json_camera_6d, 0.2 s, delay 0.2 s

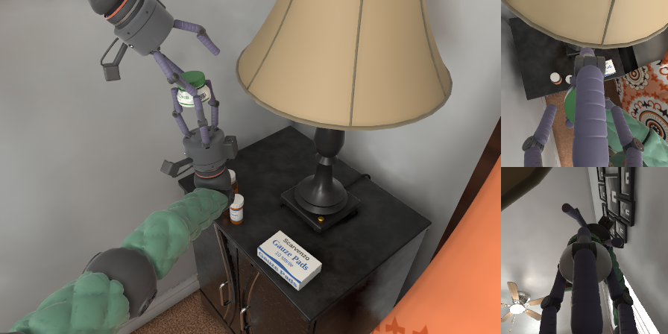R -103 -133 740, -12 -80 -59, -30 -54 79, 57. L -96 -167 721, 62 48 62, 67 10 -74, 86. Camera 792, -1 -75 -66
{"right": {"position": [-0.103, -0.133, 0.740], "rotation": [0.946, -0.271, 0.178, -0.302, -0.539, 0.786], "gripper": 0.057}, "left": {"position": [-0.096, -0.167, 0.721], "rotation": [0.420, -0.870, 0.259, 0.666, 0.102, -0.739], "gripper": 0.086}}

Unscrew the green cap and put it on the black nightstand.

{"right": {"position": [-0.103, -0.133, 0.740], "rotation": [0.946, -0.271, 0.178, -0.303, -0.540, 0.785], "gripper": 0.047}, "left": {"position": [-0.102, -0.164, 0.721], "rotation": [0.859, -0.494, 0.132, 0.404, 0.496, -0.769], "gripper": 0.086}}
